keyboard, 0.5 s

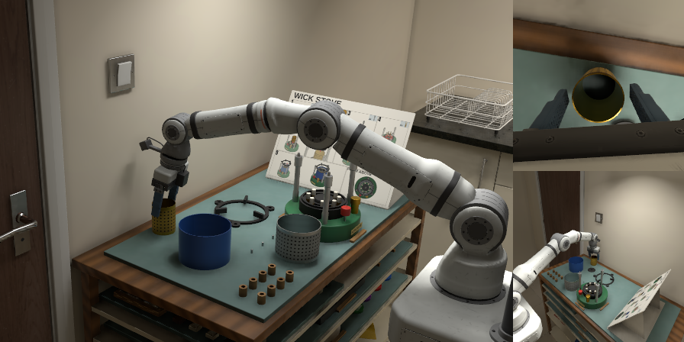R -210 729 1586, -19 98 7, 34 0 94, 80. Base. Camera 815, 2 36 93, 100 -5 0

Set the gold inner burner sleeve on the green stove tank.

> f1 e1 x23
